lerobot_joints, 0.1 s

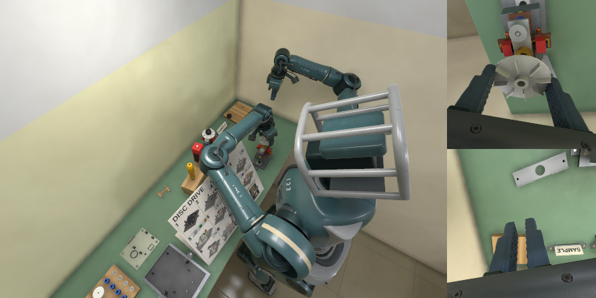R joints 111 68 -95 93 -81 104 9, 449 -400 252, 0 0 -100, -29 96 0, 11. L joints 101 -11 -95 80 -74 70 -15, 347 -207 175, -7 -27 -96, 97 -25 0, 60. Torso joints 363. Base. Camera 66 405 958, 40 -44 -80, -75 -66 -1
{"right_j1.pos": 110.9, "right_j2.pos": 67.7, "right_j3.pos": -95.2, "right_j4.pos": 92.5, "right_j5.pos": -81.2, "right_j6.pos": 103.7, "right_j7.pos": 8.7, "right_grip.pos": 10, "left_j1.pos": 101.4, "left_j2.pos": -11.4, "left_j3.pos": -94.6, "left_j4.pos": 80.1, "left_j5.pos": -73.8, "left_j6.pos": 69.7, "left_j7.pos": -14.6, "left_grip.pos": 55, "t1.pos": 363.3, "forward.pos": 0.0, "left.pos": 0.0, "turn_left.pos": 0.0}

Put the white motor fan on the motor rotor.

{"right_j1.pos": 110.9, "right_j2.pos": 67.7, "right_j3.pos": -95.2, "right_j4.pos": 92.5, "right_j5.pos": -81.2, "right_j6.pos": 103.7, "right_j7.pos": 8.6, "right_grip.pos": 10, "left_j1.pos": 101.0, "left_j2.pos": -11.0, "left_j3.pos": -94.8, "left_j4.pos": 80.5, "left_j5.pos": -74.0, "left_j6.pos": 69.1, "left_j7.pos": -14.7, "left_grip.pos": 51, "t1.pos": 363.3, "forward.pos": -0.1, "left.pos": 0.1, "turn_left.pos": 0.0}
